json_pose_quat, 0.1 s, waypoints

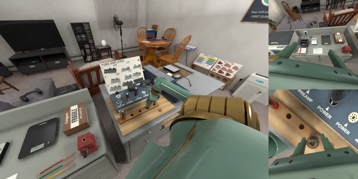R 344 -486 82, 26 15 -95, 52 -86 0, 50. L 373 426 559, 82 -18 -55, -40 -86 -32, 110. Base. Head -50 40. Camera 127 -65 606, 49 -59 -64, -77 -64 0
{"right": {"position": [0.344, -0.486, 0.082], "rotation": [0.040, -0.952, -0.266, -0.145], "gripper": 0.050}, "left": {"position": [0.373, 0.426, 0.559], "rotation": [0.042, -0.839, 0.265, -0.473], "gripper": 0.110}, "base": [0.000, 0.000, 0.000], "head": [-0.873, 0.698]}

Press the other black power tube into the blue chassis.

{"right": {"position": [0.344, -0.485, 0.081], "rotation": [0.034, -0.953, -0.265, -0.145], "gripper": 0.010}, "left": {"position": [0.373, 0.425, 0.559], "rotation": [0.043, -0.839, 0.265, -0.474]}}
